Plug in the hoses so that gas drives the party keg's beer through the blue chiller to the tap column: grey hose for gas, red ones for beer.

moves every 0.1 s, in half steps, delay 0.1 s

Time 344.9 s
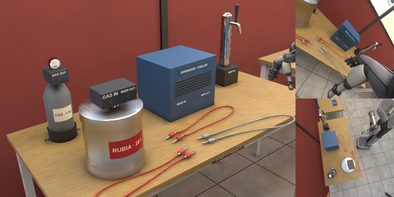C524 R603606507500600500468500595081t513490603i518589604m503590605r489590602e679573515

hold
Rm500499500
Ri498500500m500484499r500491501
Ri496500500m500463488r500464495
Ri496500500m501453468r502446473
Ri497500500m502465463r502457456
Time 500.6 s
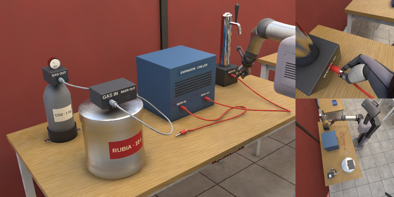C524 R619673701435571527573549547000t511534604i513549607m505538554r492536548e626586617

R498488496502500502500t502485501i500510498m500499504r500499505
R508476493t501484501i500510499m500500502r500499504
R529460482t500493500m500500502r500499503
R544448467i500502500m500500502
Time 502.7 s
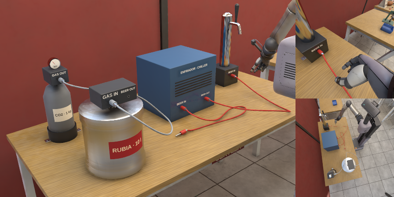C524 R634655671443581514565534568016t513520604i513559605m505537562r492534555e663551609

B478540540
B474547547
B471552552
B469555556
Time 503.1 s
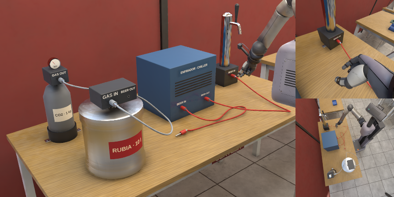C524 R608654651442581507556534575016t513520604i513559605m505537562r492534555e645550594

B468557558
B468556558
B469553555
B472548550
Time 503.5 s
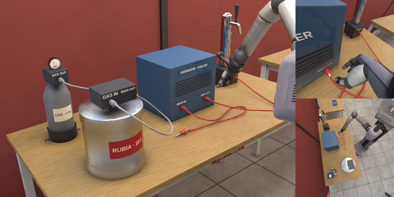C524 R574654618442581497543534584016t513520604i513559605m505537562r492534555e621551569

B477542544
B482535536
B486526526
B492515515
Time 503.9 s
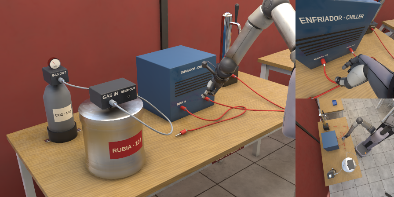C524 R553654589443581489531534589016t513520604i513559605m505537562r492534555e606551547

hold
R502502504500500500500
hold
hold
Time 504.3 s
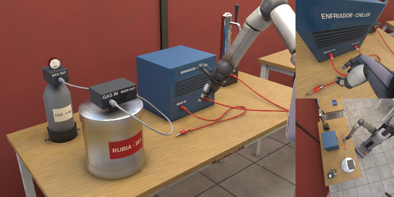C524 R550654583443581488528534590016t513520604i513559605m505537562r492534555e603551542

hold
hold
hold
hold
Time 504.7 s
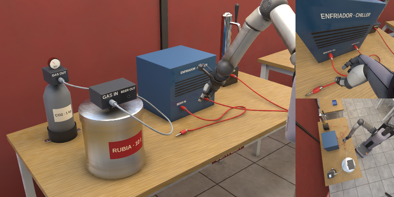C524 R549654583443581488529534590016t513520604i513559605m505537562r492534555e603551542

hold
R498498498
R496502498502496500500
R492504497504492500500e502510506
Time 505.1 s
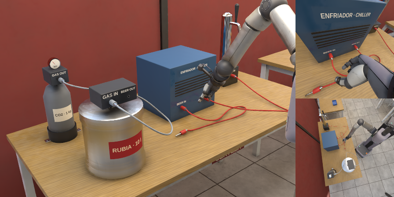C524 R549654583443581488528534590016t513520604i513559605m505537562r492534555e603551542

R488510499506488502500e501514510
R482512499506484502500e499518512
R478514499508482505500e501524516
R474518498510478505500e503528518
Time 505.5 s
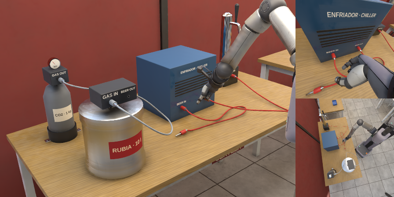C524 R547656583443581486522531592016t513520604i513559605m505537562r492534555e603553544

R472520496512476507500e503532520
R468520496512472507500e505536520
R468520494511470509500e507536520
R466520494511468511500e511542523
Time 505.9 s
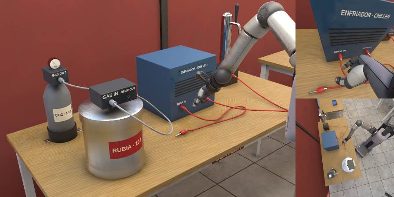C524 R542660583443580482505525597016t513520604i513559605m505537562r492534555e603558547

R468520492513466513500e513544523
R471522490513466513500e515546523
R475520486513466513500e517546521
R477520484511466513500e519546519
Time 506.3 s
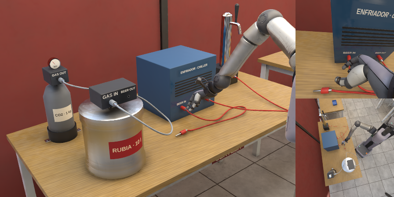C524 R536664582441577476484518597016t513520604i513559605m505537562r492534555e605565550

R481518485511466513500e519544517
R487518485511466513500e521542515
R493518484509468511500e521538513
R499518484509470509500e523536512
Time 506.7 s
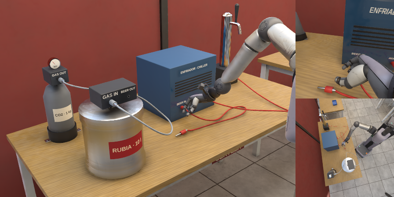C524 R533668579441575469464509593016t513520604i513559605m505537562r492534555e607573553

R503518484507472508500e521532509
R507516486508474506500
R509516487506478504500
R511514489506480502500
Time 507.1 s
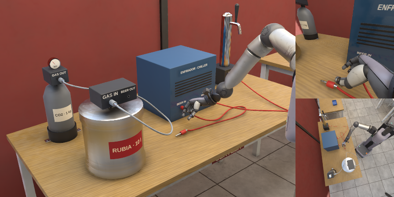C524 R534671577443574463449503586016t513520604i513559605m505537562r492534555e611579555

R511512491506484502500
R508508493504488502500
R508508493502490500500
Re510506501
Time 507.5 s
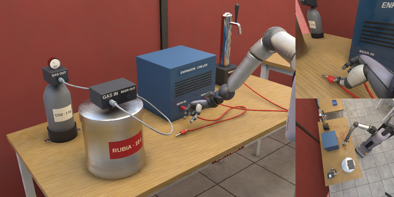C524 R535673575446574460442501581016t513520604i513559605m505537562r492534555e613582556

hold
hold
hold
hold
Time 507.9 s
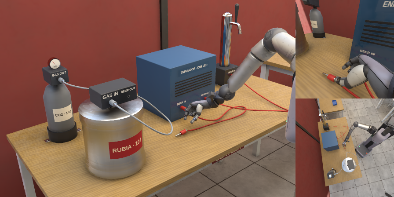C524 R536674575447574459439500580016t513520604i513559605m505537562r492534555e614583556

R496504496
R493510492502502500500
R485522485502504500500
R479532481500506500500
R475536478500506500500
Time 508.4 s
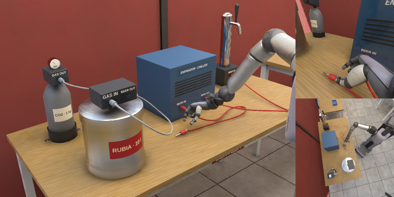C524 R535676574446574460440500580016t513520604i513559605m505537562r492534555e613584556

R477538481
R481534483
R487530487502502500500
R491520491
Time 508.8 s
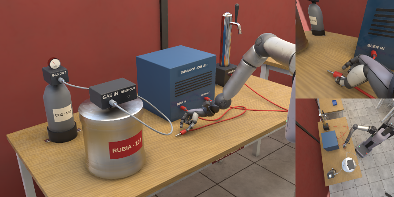C524 R531682571445574461442500582016t513520604i513559605m505537562r492534555e605588555

R494514494
R496506496
hold
hold
